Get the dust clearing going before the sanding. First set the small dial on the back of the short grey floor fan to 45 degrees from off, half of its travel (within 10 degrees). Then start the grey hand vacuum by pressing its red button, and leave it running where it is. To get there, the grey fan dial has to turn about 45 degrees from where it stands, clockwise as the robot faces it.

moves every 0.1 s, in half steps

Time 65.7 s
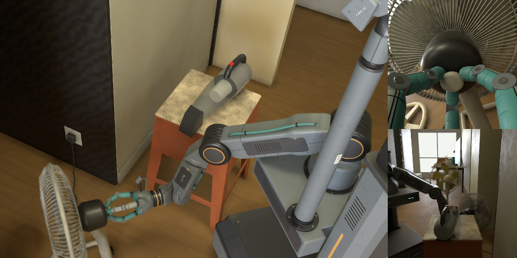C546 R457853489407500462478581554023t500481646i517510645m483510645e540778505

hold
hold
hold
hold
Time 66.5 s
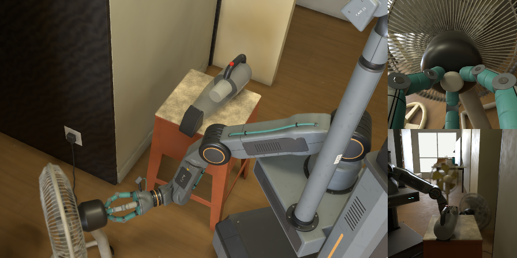C546 R457853489407500462478581554023t500481646i517510645m483510645e540778505

hold
hold
hold
hold
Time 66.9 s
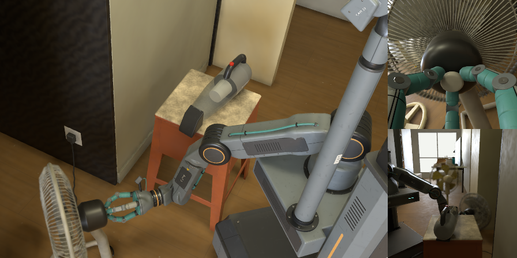C546 R457853489407500462478581554023t500481646i517510645m483510645e540778505

hold
hold
hold
hold
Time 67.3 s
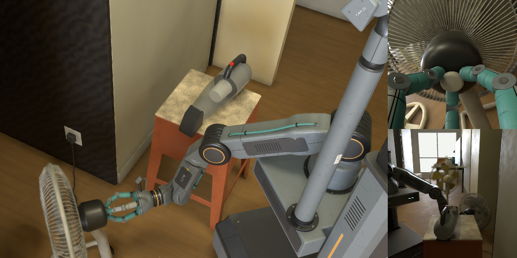C546 R457853489407500462478581554023t500481646i517510645m483510645e540778505

hold
hold
hold
hold
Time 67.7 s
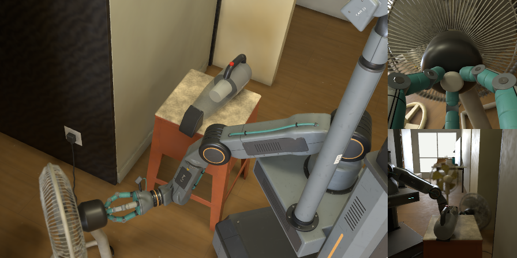C546 R457853489407500462478581554023t500481646i517510645m483510645e540778505

hold
Rt500513493i485491491m514490492
hold
hold
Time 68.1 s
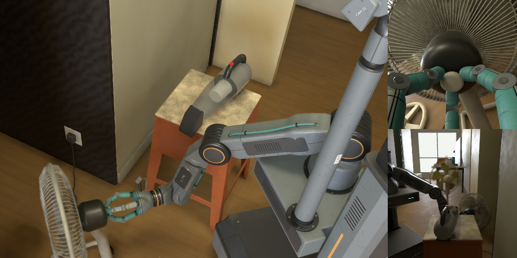C546 R457853489407500462478581554023t500481645i516510645m483510645e540778505

hold
hold
hold
hold
